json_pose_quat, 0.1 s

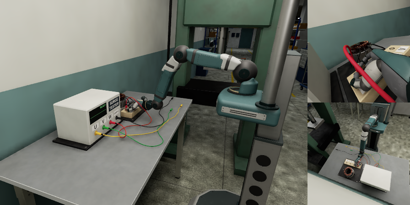R 762 66 59, 68 59 -44, 69 -72 11, 11, tips 19 28 107, 18 65 108, 7 44 69. Base. Camera -15 1090 572, 45 -83 -34, -87 -48 2
{"arm": {"position": [0.762, 0.066, 0.059], "rotation": [0.155, -0.776, -0.344, -0.506], "gripper": 0.011, "thumb": [0.019, 0.028, 0.107], "index": [0.018, 0.065, 0.108], "middle": [0.007, 0.044, 0.069]}, "base": [0.000, 0.000, 0.000]}

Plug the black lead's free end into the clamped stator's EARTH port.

{"arm": {"position": [0.748, 0.051, 0.069], "rotation": [0.150, -0.779, -0.339, -0.505], "gripper": 0.010, "thumb": [0.017, 0.029, 0.107], "middle": [0.006, 0.043, 0.073]}}
